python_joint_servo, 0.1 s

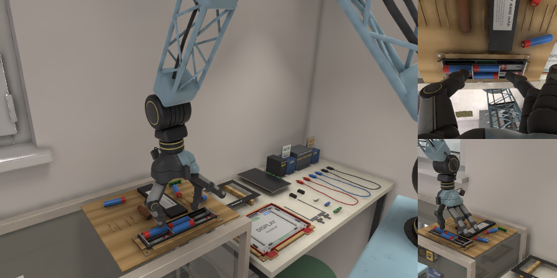R joints -45 34 -36 118 25 38 92, 600 132 56, -1 -8 -100, -15 -98 8, 79, tips 0 -52 176, 30 125 157, 0 50 178, -30 125 157. Torso joints 646. Camera 106 544 465, 65 -69 -31, -73 -69 1
arm.servo_j([-0.780, 0.594, -0.623, 2.063, 0.438, 0.658, 1.604])
arm.gripper.move(0.079)
arm.move_thumb(0.000, -0.052, 0.176)
arm.move_index(0.030, 0.125, 0.157)
arm.move_middle(0.000, 0.050, 0.178)
arm.move_ring(-0.030, 0.125, 0.157)
torso.move(0.646)

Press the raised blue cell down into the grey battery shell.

arm.servo_j([-0.768, 0.615, -0.607, 2.064, 0.454, 0.637, 1.595])
